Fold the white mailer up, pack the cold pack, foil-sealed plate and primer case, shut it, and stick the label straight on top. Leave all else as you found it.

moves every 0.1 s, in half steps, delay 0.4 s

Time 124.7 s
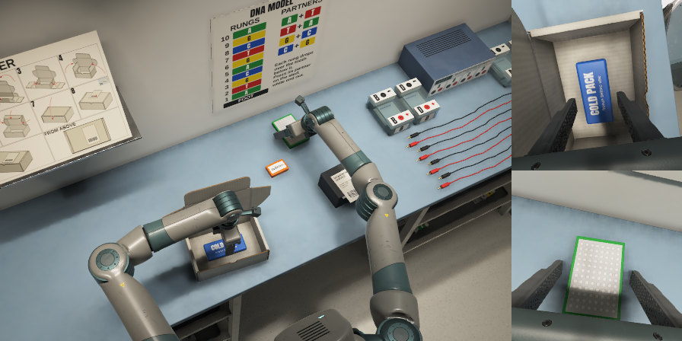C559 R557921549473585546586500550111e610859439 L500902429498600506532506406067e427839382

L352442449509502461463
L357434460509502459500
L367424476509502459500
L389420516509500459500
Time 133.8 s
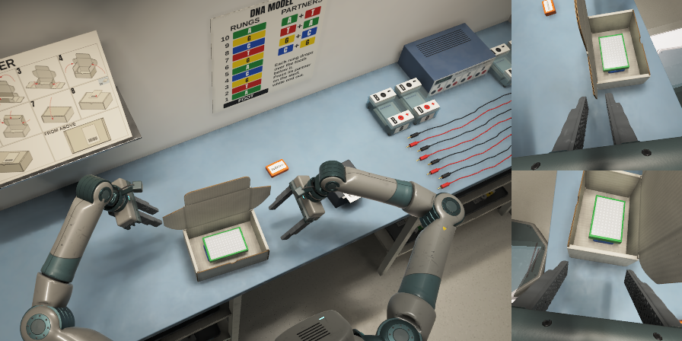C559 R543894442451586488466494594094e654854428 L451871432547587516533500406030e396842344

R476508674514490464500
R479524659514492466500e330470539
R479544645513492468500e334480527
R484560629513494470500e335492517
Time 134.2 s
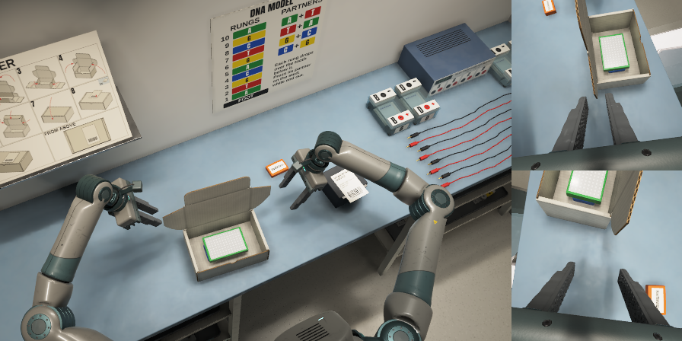C559 R548896472471595491459496591072e640848435 L450871433547587516533500406030e396843345

R486562604512494472500e344502509
R488556579512494474500e364508500
R493536547510496481500
hold
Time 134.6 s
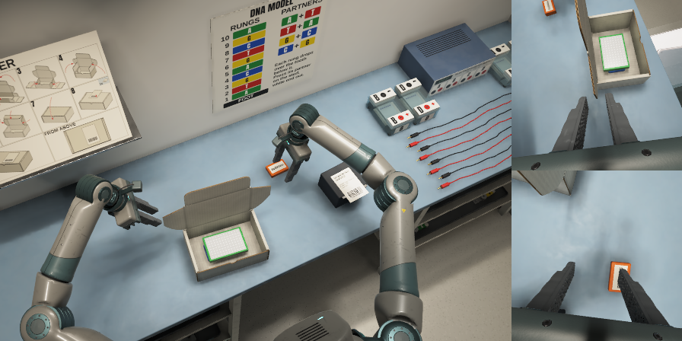C559 R545902496488599494454499589072e614844440 L450871433547587517533500406030e396842344

hold
hold
hold
R500498498502500500500
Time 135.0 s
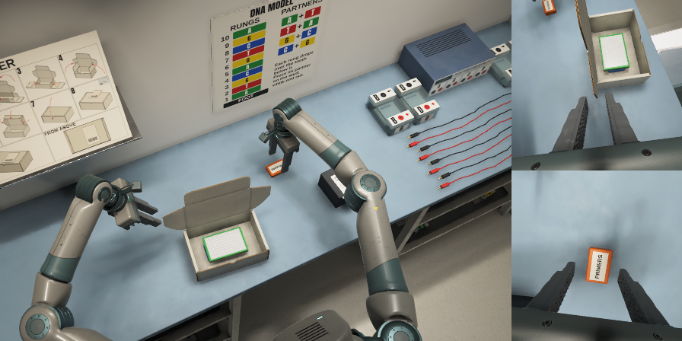C559 R544909507499600498452501588072e597845440 L450871433547587516533500405030e396842344

hold
R501498498
R503512497
R503538497500498500500
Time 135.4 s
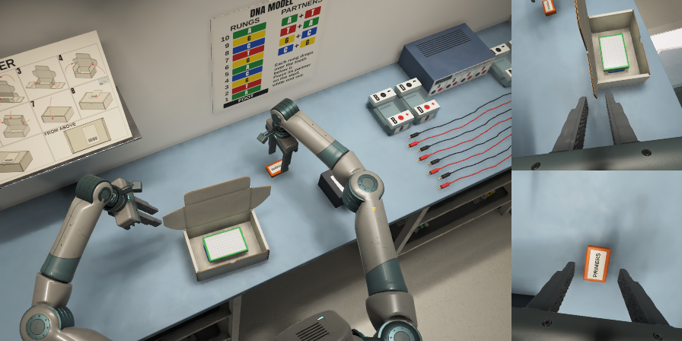C559 R544909507500600500452500588072e597845440 L450871433547587516533500405030e396842344

R503560497
R501570498
R501560498
R501540498
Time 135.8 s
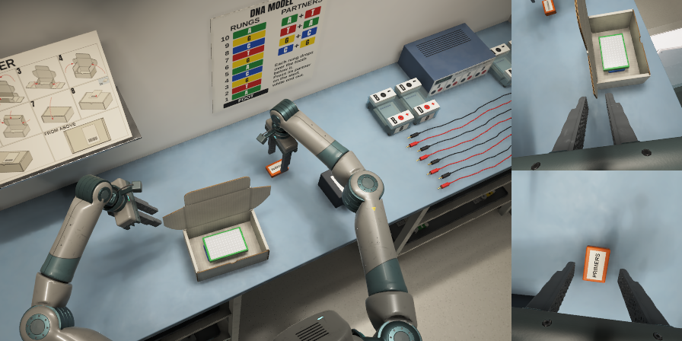C559 R544911507500600500452500588072e597846440 L450871432547587516533500405030e396842344

hold
hold
hold
R503496497500500500471
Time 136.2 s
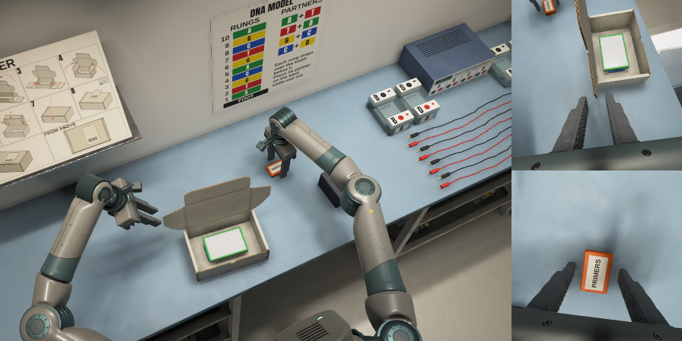C559 R544922507500600500451500587072e597852440 L450871433547587516533500405030e396842344

hold
hold
hold
hold
